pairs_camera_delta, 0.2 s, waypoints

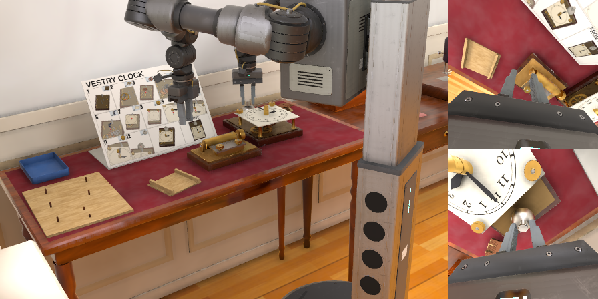R 90 -184 2060, 4 92 40, -100 4 2, 26. L -122 -96 1735, 5 92 39, 51 -36 78, 29. Base. Camera 738, -5 -92 -39

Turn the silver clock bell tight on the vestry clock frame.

R: position x=+0 y=+0 z=+0 rotation rx=+1.3 ry=+24.0 rz=+10.3 grip=-24 | L: position x=+0 y=+0 z=-1 rotation rx=+0.0 ry=-0.2 rz=+0.5 | base forward=+0 left=+0 turn_left=+0.0
